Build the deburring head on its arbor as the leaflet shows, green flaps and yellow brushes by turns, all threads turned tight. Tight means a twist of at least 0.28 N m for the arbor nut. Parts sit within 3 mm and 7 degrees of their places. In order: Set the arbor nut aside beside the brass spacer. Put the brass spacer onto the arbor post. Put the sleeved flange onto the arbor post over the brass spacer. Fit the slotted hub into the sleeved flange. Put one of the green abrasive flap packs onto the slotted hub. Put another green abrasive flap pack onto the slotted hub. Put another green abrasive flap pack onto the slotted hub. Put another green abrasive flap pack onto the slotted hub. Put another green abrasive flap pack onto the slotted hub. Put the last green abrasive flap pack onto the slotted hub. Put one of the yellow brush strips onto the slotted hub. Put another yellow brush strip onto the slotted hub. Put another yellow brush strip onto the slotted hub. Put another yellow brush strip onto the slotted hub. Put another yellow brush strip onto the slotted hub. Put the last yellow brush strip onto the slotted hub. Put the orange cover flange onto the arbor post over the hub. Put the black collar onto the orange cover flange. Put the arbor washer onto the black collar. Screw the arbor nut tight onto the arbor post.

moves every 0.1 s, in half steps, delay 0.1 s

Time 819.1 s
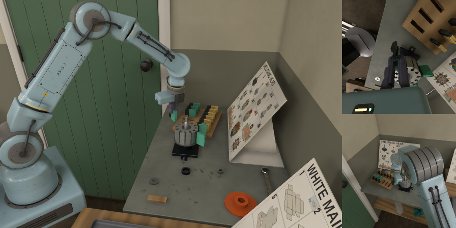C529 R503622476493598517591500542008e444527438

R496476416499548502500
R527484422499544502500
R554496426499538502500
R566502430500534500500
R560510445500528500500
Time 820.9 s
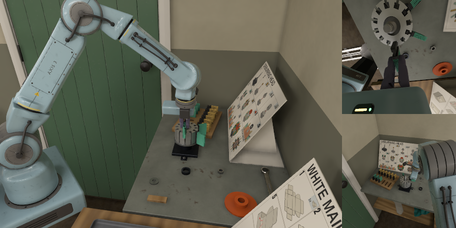C529 R515620444503598518599500484008e446524429

R500508497
R501508498
R500506500
R500504500
hold
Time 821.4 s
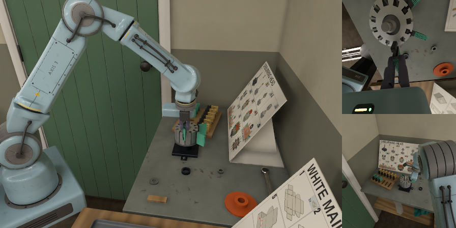C529 R515622443503598518599500484008e446524429

R500502500
hold
hold
R500506500
R500516500
R500530500
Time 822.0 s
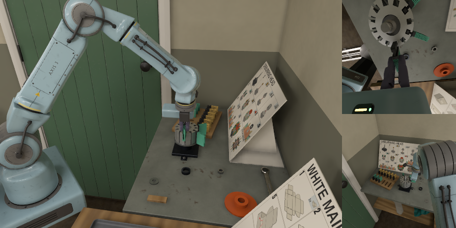C529 R515623443503598518599500484008e447525429

R500540500
R500542500
R500534500
R500520500
R500510500
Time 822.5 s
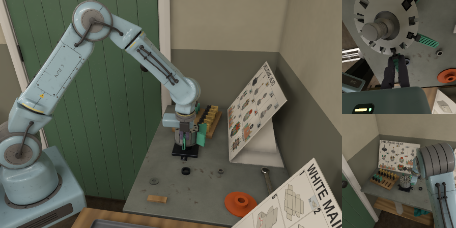C529 R515633443503598518599500484008e451528430

hold
hold
R500502500
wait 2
R500502500500500500510
R500502500498500499506
hold
